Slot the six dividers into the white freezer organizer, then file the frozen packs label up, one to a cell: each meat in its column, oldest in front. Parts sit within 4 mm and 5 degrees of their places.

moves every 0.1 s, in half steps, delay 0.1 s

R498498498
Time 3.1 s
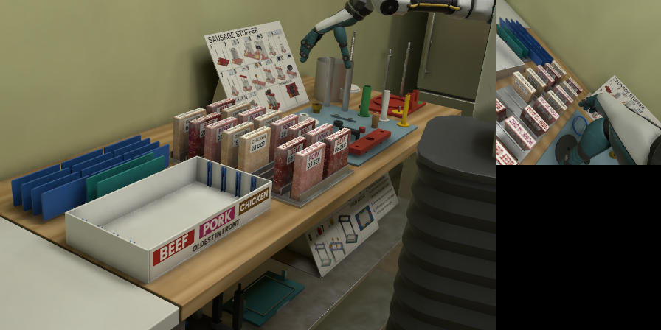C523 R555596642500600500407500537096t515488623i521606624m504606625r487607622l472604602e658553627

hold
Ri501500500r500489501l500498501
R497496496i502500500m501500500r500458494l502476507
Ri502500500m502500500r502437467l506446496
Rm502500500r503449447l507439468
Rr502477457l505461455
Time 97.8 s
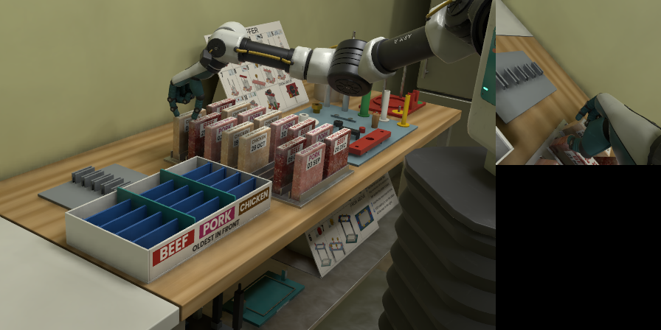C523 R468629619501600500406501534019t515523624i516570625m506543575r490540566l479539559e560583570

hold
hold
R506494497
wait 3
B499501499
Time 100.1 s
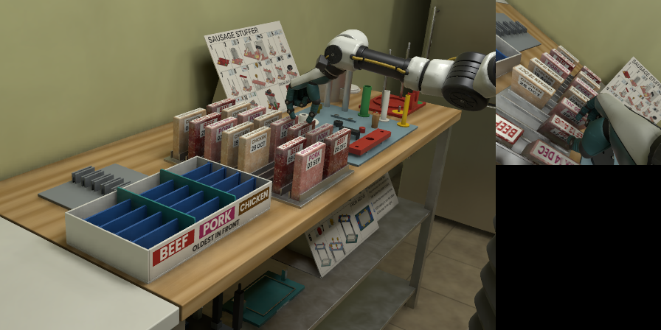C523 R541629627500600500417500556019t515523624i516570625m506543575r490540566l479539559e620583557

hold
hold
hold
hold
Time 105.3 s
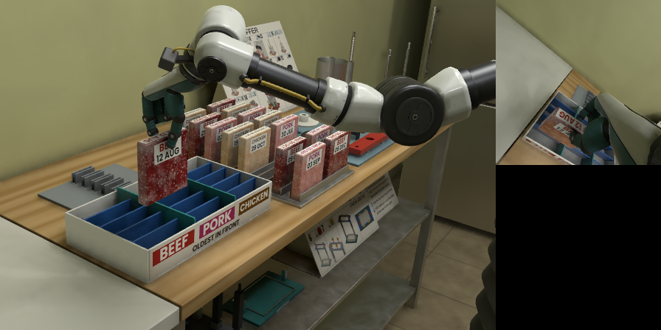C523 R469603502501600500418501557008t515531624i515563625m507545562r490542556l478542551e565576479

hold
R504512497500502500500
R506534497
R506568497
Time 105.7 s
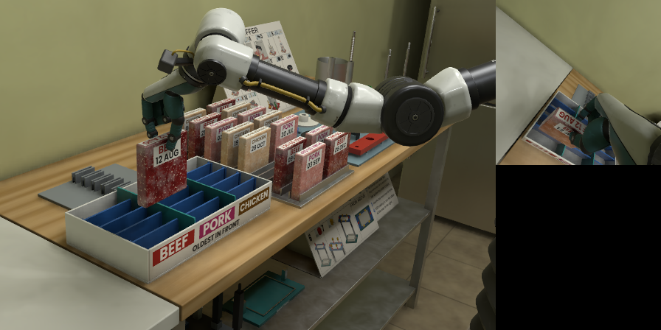C523 R469607501501600499418501558008t515531624i515563625m507545562r490542556l478542551e566577479

R504590497
R506606497
R504602499
R504582497
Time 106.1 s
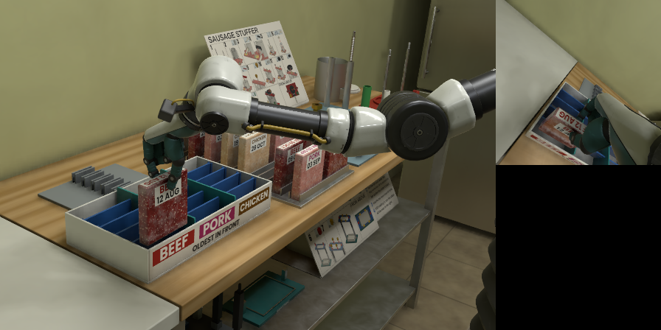C523 R469628501501600499418501558008t515531624i515563625m507545562r490542556l478542551e569583479

R504560497
R502536498
R502520500
hold
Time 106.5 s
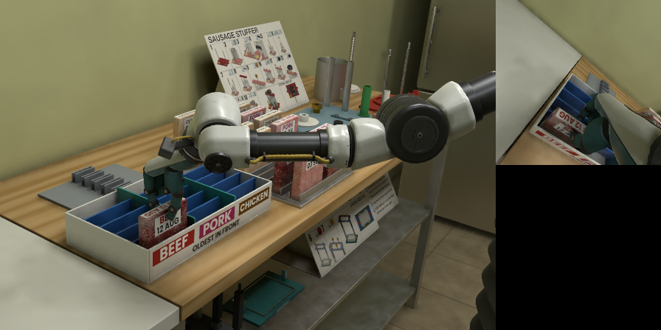C523 R469638502501600499418501558008t514531624i515563625m507545562r490542556l478542551e569584480

Rt503514496r500501499
R503502495
hold
R504500497
R504494497
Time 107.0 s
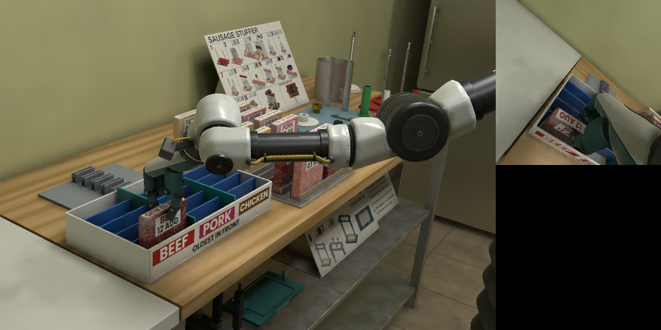C523 R469638502500600499418501558008t514531624i515562625m507545562r490543556l478542550e569583480

R503488495500502500500
R503488495
R503490495500502502500
R503492495500504502500
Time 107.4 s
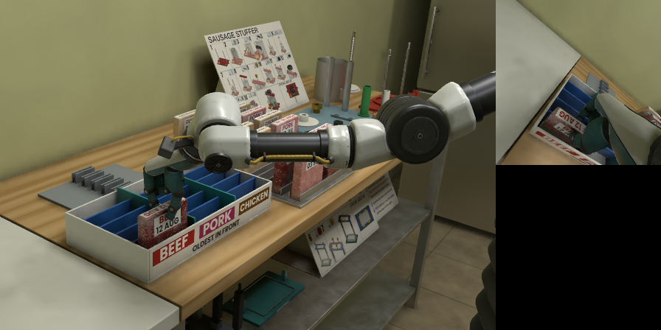C523 R469637501500600499419501559008t515531624i515563625m507545562r490543556l478542550e569584480

R503494495500504500500
R504500497
R504504497
R502502498
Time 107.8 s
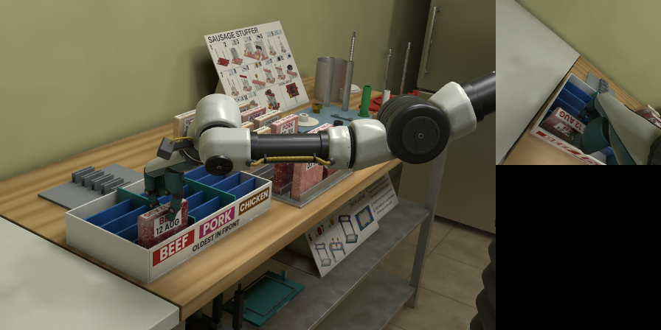C523 R469638501500600499420501560008t515531624i515562625m507545562r490543556l478542550e569584479

hold
hold
R504504499t502511497i502490497
Rt501504499i501497499
Rt500499500i500501500
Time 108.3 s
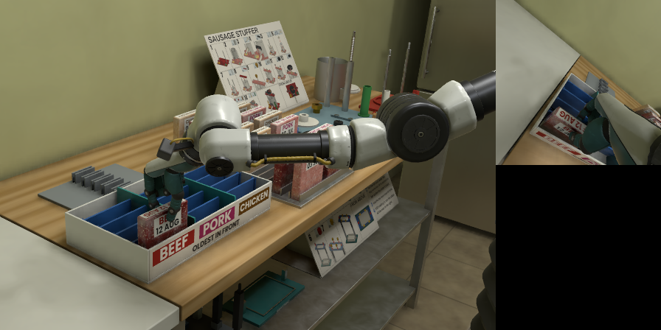C523 R469638501500600499420500560008t515531624i516563625m507545562r490543556l478542550e569583480

R502500498t500497500i500503500
R502484500t500495500i500505500
R500462500t500493500i500507500m500499505r500498504l500498504
R503444504t500495500i499505500m500499506r500499503l500499503
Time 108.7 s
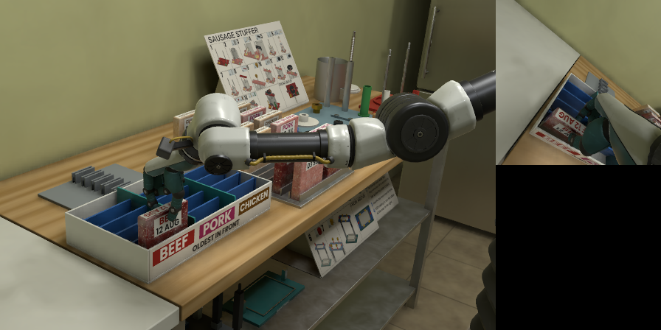C523 R469636501500600499420501560015t515526624i516567625m507545562r490543556l478542551e569583480

R508436513t500498500m500500506r500498507l501498506
R522452535m500500506r500499504l500499503
R535476559m500500502
R547494582m500500502r500500502l500500502
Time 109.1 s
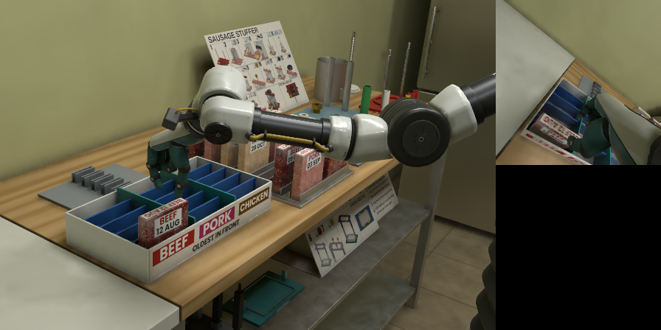C523 R473626508500600499420501560019t515523624i515571625m507544571r490540562l478539556e571588482

R553498595m499500502
R558498600m499499503r500500502
R557498598500498500500m500500502r500500502l501500502
R555498599m500500502r500500502
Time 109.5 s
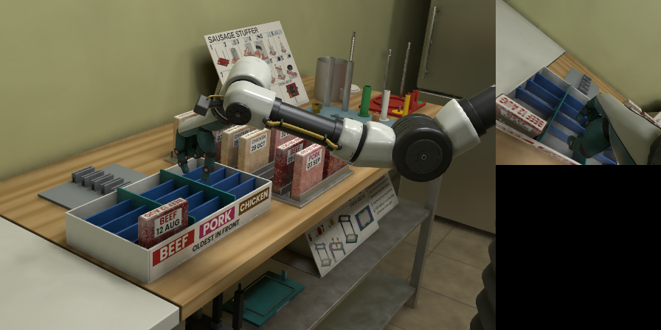C523 R484627529500600499420500560019t515523624i515571625m506543573r490540565l479539558e579598495

R555500599502498500500
R555498599
R557498598
R558498600
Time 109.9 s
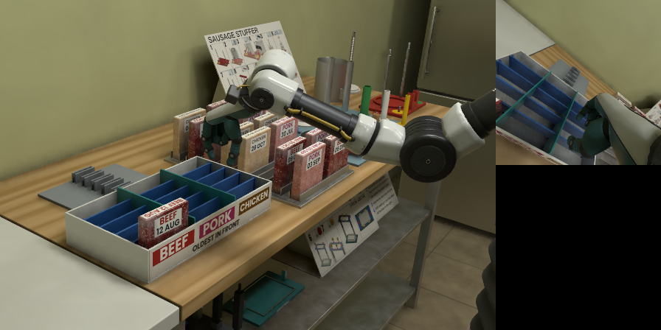C523 R494627548500600500419500559019t515523624i515571625m506543574r490540566l479539559e585602506

R556500601500498500500
R556498601
R555498599
R557498598
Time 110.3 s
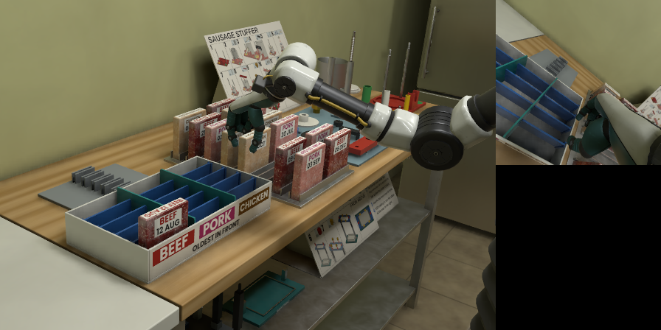C523 R507628572500600500419500558019t515523624i515571625m506543574r490540566l479539560e598602528

R557498598
R558498600500498500500
R558498600
R555498599
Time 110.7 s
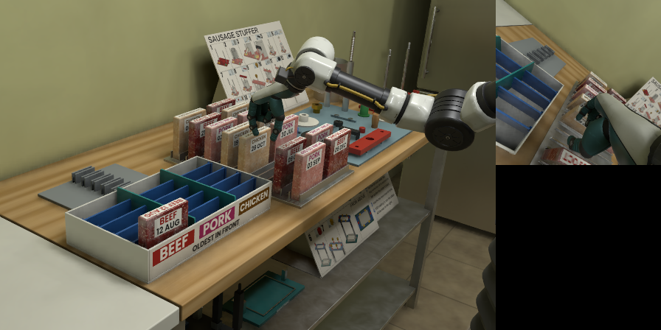C523 R519629594500600499418501557019t515523624i515571625m506543574r490540566l479539560e609596542

R555498597
R550496588
R544496574
R532496552502498502500
